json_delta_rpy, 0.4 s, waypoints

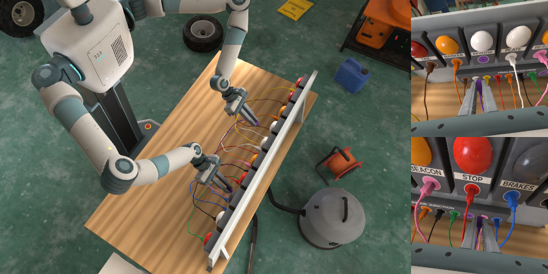R 753 -121 139, 70 0 -71, 1 -100 1, 14. L 706 200 210, 70 5 -71, 7 -100 0, 14. Base. Camera 911 -521 1446, -26 38 -89, 85 53 -2

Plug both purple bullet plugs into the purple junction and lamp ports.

{"right": {"position": {"x": 7.4, "y": 37.6, "z": -59.7}, "rotation": {"roll": 0.5, "pitch": 0.0, "yaw": -0.5}, "grip": 0.00}, "left": {"position": {"x": 58.0, "y": -14.8, "z": 0.0}, "rotation": {"roll": -0.6, "pitch": 0.0, "yaw": -3.8}, "grip": 0.00}, "base": {"forward": 0.1, "left": 0.0, "turn_left": 0.0}}
